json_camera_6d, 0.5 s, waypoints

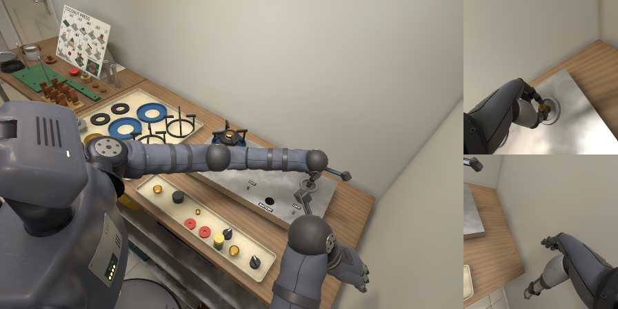R 216 265 611, -9 70 71, 99 2 11, 96, tips 15 -12 123, 21 106 124, 4 106 125, -13 107 122, -28 104 102. L 301 102 1041, -10 70 70, -46 59 -66, 4, tips 15 -34 124, 16 -62 125, 7 -45 63, -10 -43 56, -22 -41 51. Base. Camera 871, 9 -70 -71
{"right": {"position": [0.216, 0.265, 0.611], "rotation": [-0.058, -0.712, 0.700, 0.994, 0.023, 0.105], "gripper": 0.096, "thumb": [0.015, -0.012, 0.123], "index": [0.021, 0.106, 0.124], "middle": [0.004, 0.106, 0.125], "ring": [-0.013, 0.107, 0.122], "little": [-0.028, 0.104, 0.102]}, "left": {"position": [0.301, 0.102, 1.041], "rotation": [0.880, 0.391, -0.269, -0.464, 0.594, -0.657], "gripper": 0.004, "thumb": [0.015, -0.034, 0.124], "index": [0.016, -0.062, 0.125], "middle": [0.007, -0.045, 0.063], "ring": [-0.010, -0.043, 0.056], "little": [-0.022, -0.041, 0.051]}, "base": [0.000, 0.000, 0.000]}

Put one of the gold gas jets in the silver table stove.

{"right": {"position": [0.216, 0.265, 0.611], "rotation": [-0.058, -0.711, 0.700, 0.994, 0.023, 0.105], "gripper": 0.096, "thumb": [0.015, -0.012, 0.123], "index": [0.021, 0.106, 0.124], "middle": [0.004, 0.106, 0.125], "ring": [-0.013, 0.107, 0.122], "little": [-0.028, 0.104, 0.102]}, "left": {"position": [0.301, 0.104, 1.042], "rotation": [0.880, 0.392, -0.270, -0.466, 0.594, -0.656], "gripper": 0.005, "thumb": [0.014, -0.033, 0.124], "index": [0.016, -0.064, 0.125], "middle": [0.007, -0.045, 0.063], "ring": [-0.010, -0.043, 0.056], "little": [-0.022, -0.041, 0.051]}, "base": [0.000, 0.000, 0.000]}
